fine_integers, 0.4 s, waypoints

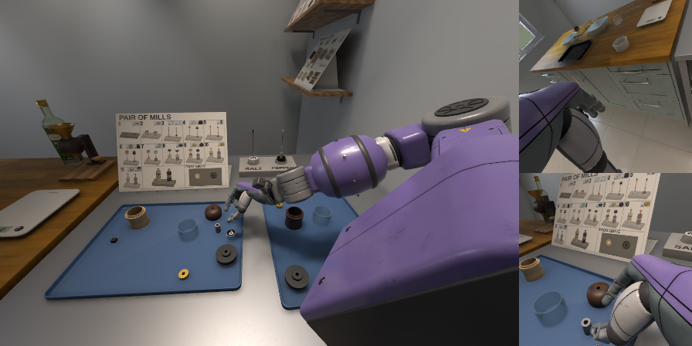R 461 -334 968, 36 53 -77, 85 -52 5, 16, tips 15 25 125, 15 69 126, 7 43 74, -10 40 66. L 328 498 1136, 0 0 -100, -100 0 0, 96, tips 15 12 123, 21 -106 124, 4 -106 125, -13 -107 122. Base. Head -52 31. Camera 141 -71 1342, 53 -67 -51, -78 -62 0
46113,-33365,96807,-23460,-13443,-8841,1629,1526,2472,12461,1495,6876,12575,660,4326,7410,-1021,3987,6580,32788,49778,113597,22199,-22213,19,9600,1500,1197,12309,2112,-10565,12424,399,-10619,12530,-1257,-10690,12154,0,0,0,-8996,5389

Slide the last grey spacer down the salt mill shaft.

48049,-30722,92839,-23491,-13300,-8988,1653,1540,2468,12462,1479,6851,12572,570,4338,7361,-1023,3986,6589,32781,49781,113595,22199,-22213,23,9600,1500,1196,12309,2112,-10563,12425,399,-10616,12531,-1257,-10692,12153,2,3,3,-8980,5391
